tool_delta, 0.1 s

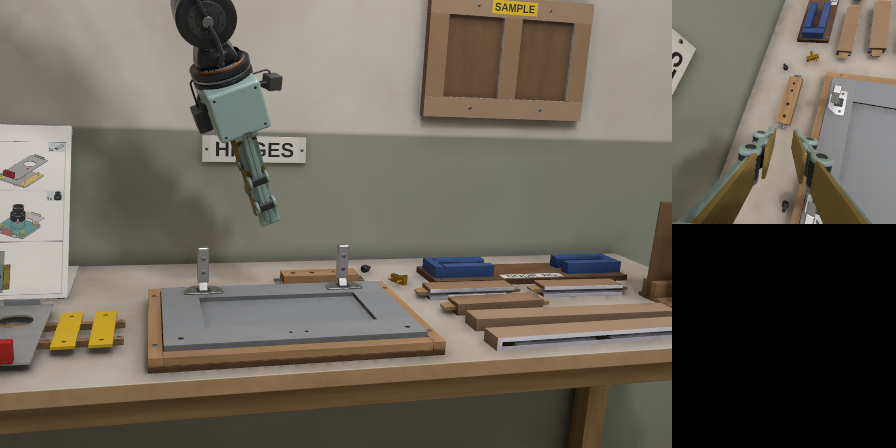R -112 225 1139, 23 89 40, 39 29 -87, 28. Camera 377, 1 21 98, 100 -5 0

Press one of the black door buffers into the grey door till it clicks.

R518490504503497499500
